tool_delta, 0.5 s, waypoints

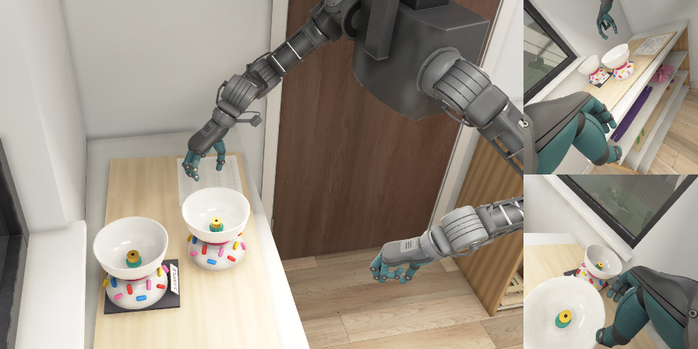R -103 925 1148, -1 100 -1, -83 -1 -56, 55, tips 15 12 124, 24 81 125, 6 82 125, -10 40 66. L 340 971 846, 0 100 0, 97 0 -23, 30, tips 15 -25 124, 23 -69 126, 6 -69 125, -10 -40 66. Base. Camera 1183, 3 63 78, 100 -4 0

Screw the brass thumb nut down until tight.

R414488492501501500499t500500500i499501500m500500500r500500499 L501500500500500501501t500500500i500499500m500499500r500500500 B500500500
